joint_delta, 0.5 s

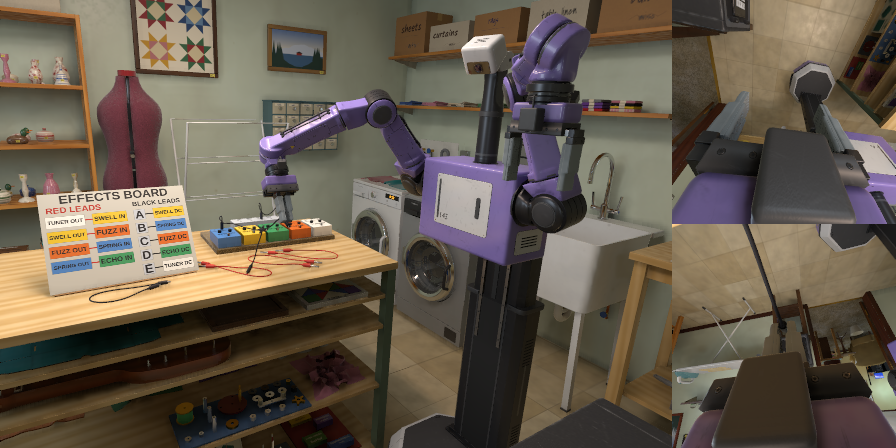R joints 143 -7 -29 89 80 -96 79, 536 -276 1092, 2 51 -86, -100 3 0, 11. L joints 170 -20 -47 93 59 -115 -6, 383 394 1304, 0 0 -100, 0 -100 0, 94. Torso joints 774. Base. Camera 1057 857 1413, -50 -82 -26, -86 51 3

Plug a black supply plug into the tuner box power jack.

R489472525524523535483489 L500501500499500499501500 B500500500
